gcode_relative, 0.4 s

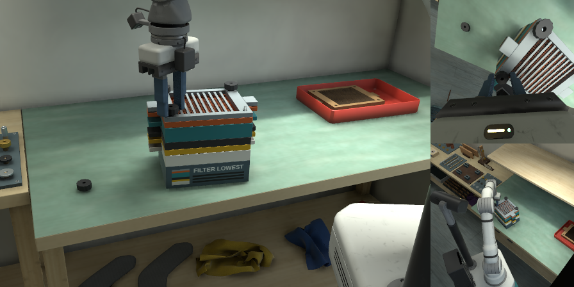R 271 509 973, -1 -1 -100, 82 -58 0, 35. Camera -539 426 1302, 90 0 -45, 1 -100 3

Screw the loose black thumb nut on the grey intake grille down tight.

G91 G1 X-0.2 Y0.4 Z-0.5 A0.0 B0.0 C0.1 S0.4
